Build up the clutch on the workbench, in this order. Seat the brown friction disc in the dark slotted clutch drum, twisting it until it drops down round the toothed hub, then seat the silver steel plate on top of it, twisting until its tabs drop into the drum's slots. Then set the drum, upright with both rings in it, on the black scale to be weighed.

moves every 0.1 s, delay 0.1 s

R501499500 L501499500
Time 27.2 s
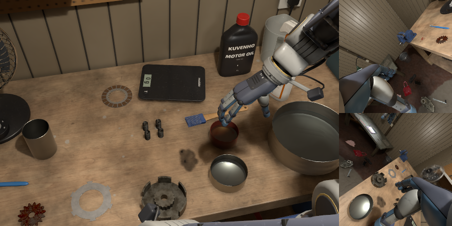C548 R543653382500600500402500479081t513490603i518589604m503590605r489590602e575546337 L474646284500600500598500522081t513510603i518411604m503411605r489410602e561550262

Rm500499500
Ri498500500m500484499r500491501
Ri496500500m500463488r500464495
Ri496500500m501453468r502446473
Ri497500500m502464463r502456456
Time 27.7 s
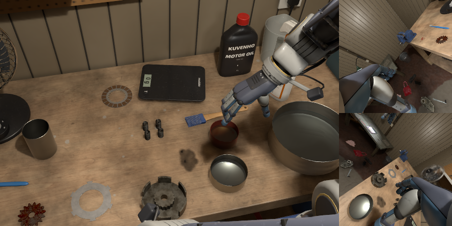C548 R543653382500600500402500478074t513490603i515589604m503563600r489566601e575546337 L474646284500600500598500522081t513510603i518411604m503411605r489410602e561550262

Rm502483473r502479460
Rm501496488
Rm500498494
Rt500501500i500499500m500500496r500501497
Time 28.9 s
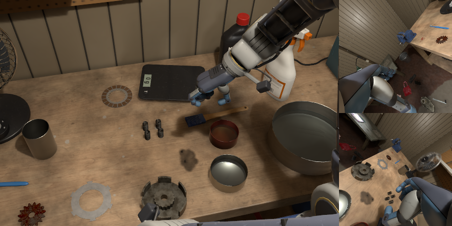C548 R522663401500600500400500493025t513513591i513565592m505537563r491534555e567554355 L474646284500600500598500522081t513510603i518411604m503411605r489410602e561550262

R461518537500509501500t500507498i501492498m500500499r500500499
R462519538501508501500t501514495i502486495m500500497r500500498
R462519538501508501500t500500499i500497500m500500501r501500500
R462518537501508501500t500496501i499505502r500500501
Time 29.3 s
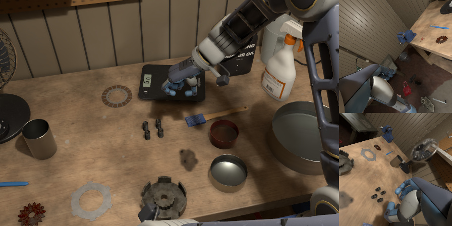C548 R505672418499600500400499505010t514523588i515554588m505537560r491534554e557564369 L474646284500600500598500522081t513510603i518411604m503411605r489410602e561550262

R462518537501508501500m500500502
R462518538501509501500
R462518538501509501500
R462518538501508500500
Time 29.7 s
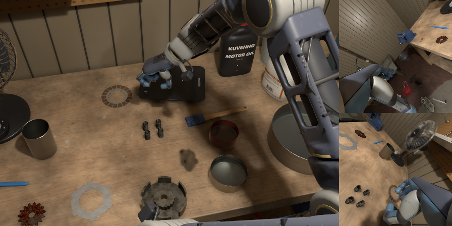C548 R488680434498600500402499517019t513517590i514562591m505537562r491534555e546578379 L474646284500600500598500522081t513510603i518411604m503411605r489410602e561550262

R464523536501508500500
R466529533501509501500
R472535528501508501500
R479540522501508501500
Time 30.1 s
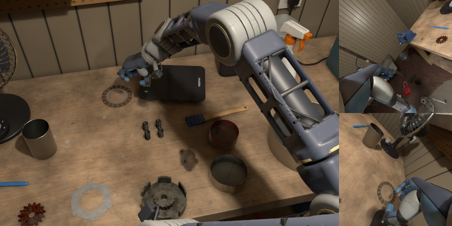C548 R472692449498600500404498529020t513517590i514562591m505537562r491534555e533597385 L474646284500600500598500522081t513510603i518411604m503411605r489410602e561550262

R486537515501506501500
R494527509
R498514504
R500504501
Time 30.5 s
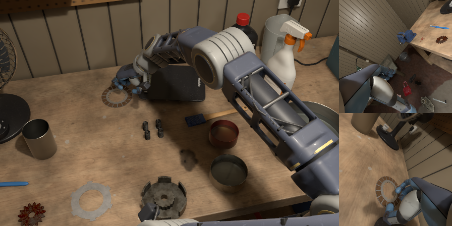C548 R467706455498600501406498535020t513517590i514562591m505537562r491534555e527616389 L474646284500600500598500522081t513510603i518411604m503411605r489410602e561550262

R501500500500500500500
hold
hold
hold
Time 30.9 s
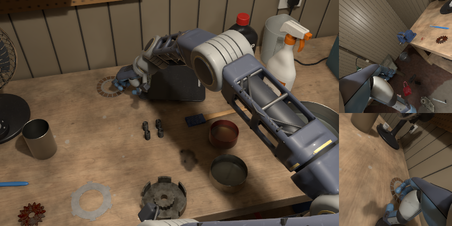C548 R466707455498600501406498535020t513517590i514562591m505537562r491534555e527618389 L474646284500600500598500522081t513510603i518411604m503411605r489410602e561550262

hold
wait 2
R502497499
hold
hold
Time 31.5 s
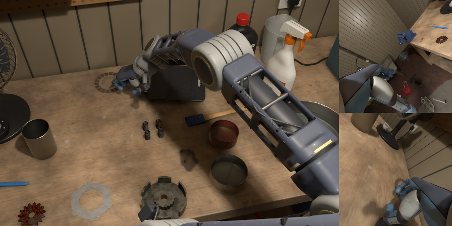C548 R467707455498600501406498535020t513517590i514562591m505537562r491534555e527617389 L474646284500600500598500522081t513510603i518411604m503411605r489410602e561550262

hold
R500498501500504500500t499495500i499507500
R498497502500509500500t499488507i499516510
R496496502500513500500t500483512i499524513
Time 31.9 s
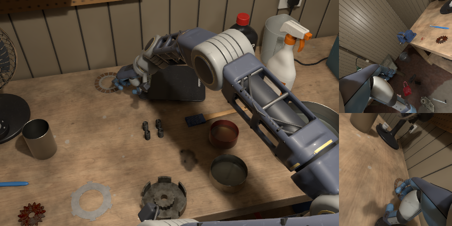C548 R467706455498600501407498537021t513516590i513563592m505537562r491534555e527617389 L474646284500600500598500522081t513510603i518411604m503411605r489410602e561550262

R495497502499515499500t499479512i500520510
R495496504499517499500t501484507i501510502
R494496504500518499500t500490501
R494496503500518499500t500496499 L502499499
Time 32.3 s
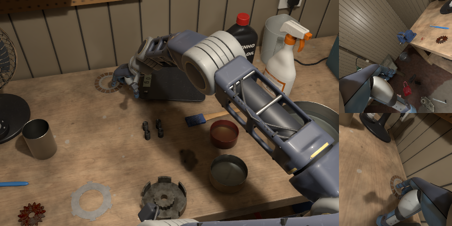C548 R464705457499600500418499557056t513493604i513588604m505537562r491534555e522616384 L474646284500600500598500522081t513510603i518411604m503411605r489410602e561550262

R495496503500517499500
R495496504500516499500
R495496504500515500500
R496497502500511500500
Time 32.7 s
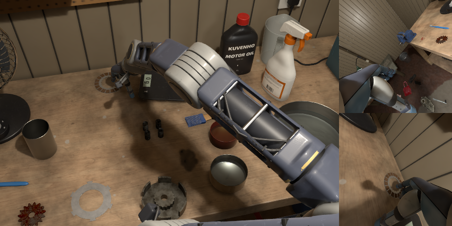C548 R462704458500600500435501576060t513490603i513587604m505537562r491534555e513619377 L475646284500600500598500522081t513510603i518411604m503411605r489410602e561550262

R497497501500507500500
hold
hold
R502498500
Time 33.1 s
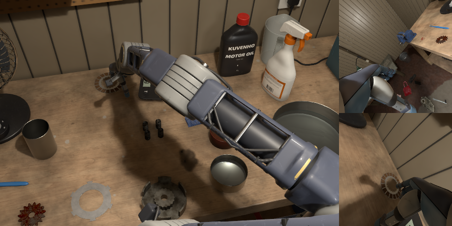C548 R460704459500600499444501583060t513490603i513587604m505537562r491534555e510622374 L475646284500600500598500522081t513510603i518411604m503411605r489410602e561550262

hold
hold
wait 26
R498505500
R495511501
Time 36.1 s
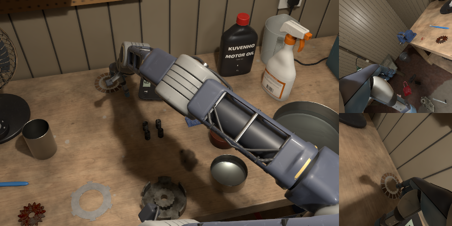C548 R460704459500600499444501583060t513490603i513587604m505537562r491534555e510622374 L475646284500600500598500522081t513510603i518411604m503411605r489410602e561550262

R495515501499500499500
R497514500
R499511499
R500507500
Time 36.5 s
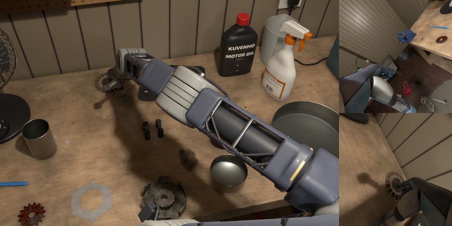C548 R457710459501600498444502583060t513490603i513587604m505537562r491534555e510630375 L475646284500600500598500522081t513510603i518411604m503411605r489410602e561550262

R500505500
R501504499
R502502497i500502499
R504502495i500502499
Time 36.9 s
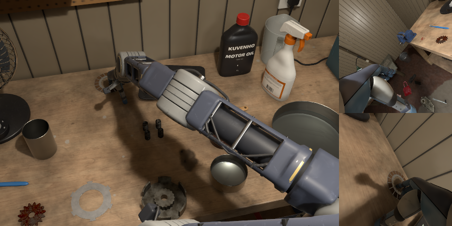C548 R457712460501600499444502583060t513490603i513588604m505537562r491534555e510632376 L475646284500600500598500522081t513510603i518411604m503411605r489410602e561550262

R505501492500499500500i500502499
R507501488
R510501483
R511501479
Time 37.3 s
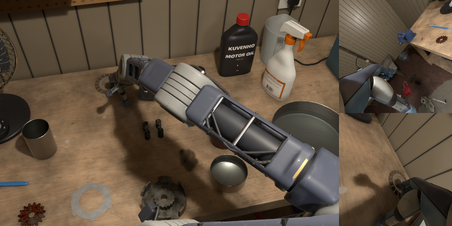C548 R459712456501600500443501582061t513490603i512589604m505537562r491534555e509627374 L475646284500600500598500522081t513510603i518411604m503411605r489410602e561550262

R510501481e499479494
R509501485e500485496
R506501490
Ri501500500
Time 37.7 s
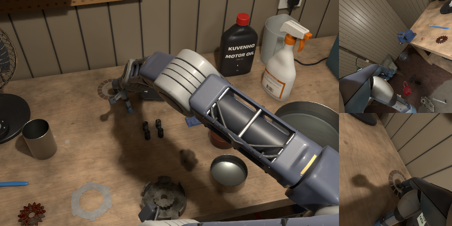C548 R462712450501600499443501582061t513490603i512589604m505537562r491534555e509618372 L475646284500600500598500522081t513510603i518411604m503411605r489410602e561550262

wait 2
R502500498t501502500i501498501
R502494498i501497501
R502487498t500506502i500498501
R501486500500498500500t500510499i500501500
